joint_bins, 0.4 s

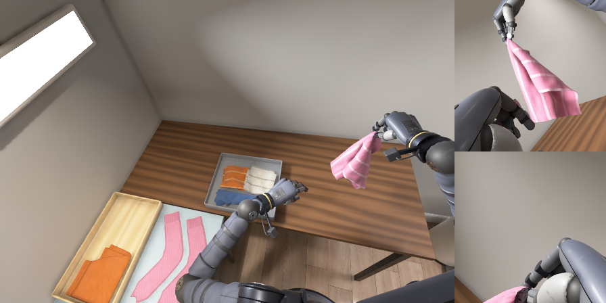R joints 66 20 -33 112 29 -90 37, 603 -64 402, 46 20 -86, 84 21 50, 0, tips 16 42 125, 17 52 126, 6 45 63, -10 43 56, -22 41 51. L joints 1 46 -9 128 81 -33 -30, 467 131 191, 44 -55 -71, -44 55 -71, 17, tips 15 -24 124, 15 -69 125, 7 -43 74, -10 -40 66, -22 -39 59. Torso joints 670. Base. Camera 54 213 972, 58 24 -78, 21 -97 -14

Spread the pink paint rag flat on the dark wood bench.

128 128 129 127 130 130 126 0 128 128 128 128 128 128 128 128 128 128 128 128 128 128 128 128 127 129 126 133 128 133 45 128 128 128 128 128 128 128 128 128 128 128 128 128 128 128 128 128 128 128
